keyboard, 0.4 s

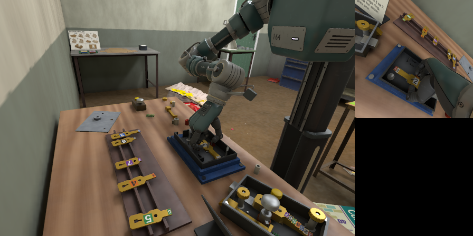R 108 338 487, 21 98 4, -86 20 -47, 22, tips 17 21 106, 17 71 108, 6 45 63, -10 43 56, -22 42 50. Base. Camera 361, 2 45 89, 100 -4 0

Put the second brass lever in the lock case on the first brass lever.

> a4 r22 w1 q2 x7 thumb 0 5 0 index 1 -6 -1 middle 0 -1 11 ring 1 -2 9 little 1 -3 9
